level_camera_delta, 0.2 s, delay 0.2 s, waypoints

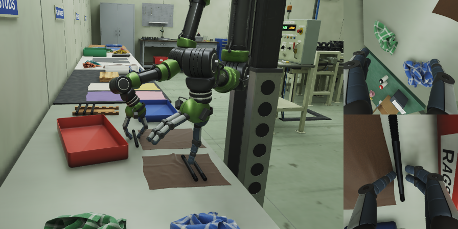R -147 477 1256, -4 100 -1, -98 -4 -21, 18, tips 0 -18 145, 12 17 146, -12 18 146. L 18 313 733, -48 82 -31, 70 57 44, 126, tips 0 75 145, 12 -74 147, -12 -74 147. Base. Camera 1316, 1 29 96, 100 -4 0

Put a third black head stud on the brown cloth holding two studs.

R486500496500500500501t500500501i500500500m500500500 L500500501500500500500 B500500500
